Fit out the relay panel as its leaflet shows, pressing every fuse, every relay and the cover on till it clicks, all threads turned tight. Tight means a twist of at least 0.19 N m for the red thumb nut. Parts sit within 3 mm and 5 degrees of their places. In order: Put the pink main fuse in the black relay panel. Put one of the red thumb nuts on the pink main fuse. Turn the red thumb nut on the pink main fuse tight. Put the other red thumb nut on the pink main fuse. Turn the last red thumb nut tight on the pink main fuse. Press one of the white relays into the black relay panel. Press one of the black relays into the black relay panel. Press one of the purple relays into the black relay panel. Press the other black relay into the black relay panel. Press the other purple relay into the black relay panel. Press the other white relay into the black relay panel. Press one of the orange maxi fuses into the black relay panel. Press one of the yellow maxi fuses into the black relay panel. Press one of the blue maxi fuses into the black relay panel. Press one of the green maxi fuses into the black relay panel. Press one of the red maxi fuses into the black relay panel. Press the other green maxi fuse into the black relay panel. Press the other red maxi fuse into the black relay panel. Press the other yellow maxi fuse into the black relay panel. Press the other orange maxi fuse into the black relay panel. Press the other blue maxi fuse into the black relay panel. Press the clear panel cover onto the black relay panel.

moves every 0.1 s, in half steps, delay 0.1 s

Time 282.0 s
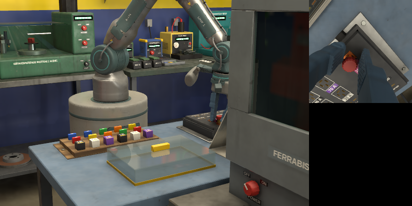C514 R557614630490599504413489549032e506481660

R518502476495454497500
R510502483496426495500
R507504488496404495500
R500504491495392497500
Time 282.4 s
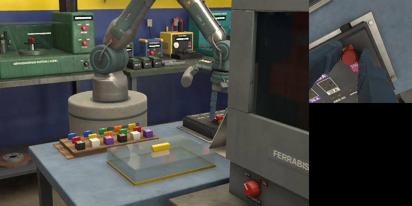C514 R557614630489599500401489504031e506481661

R495504497497390498500
R491502504497392501500
R486502508497394501500
R485502510499410502500
